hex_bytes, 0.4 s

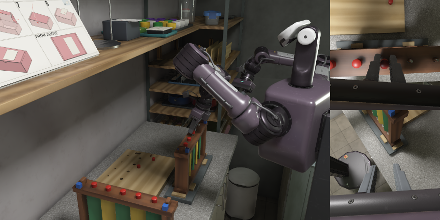R 359 533 1458, -47 79 -40, -65 0 76, 30. L 120 581 1225, -30 94 16, 47 0 88, 17. Base. Camera 828, 0 37 93, 100 0 0

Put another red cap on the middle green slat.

800800800800800800B907EB7FD858800800800B68800800800
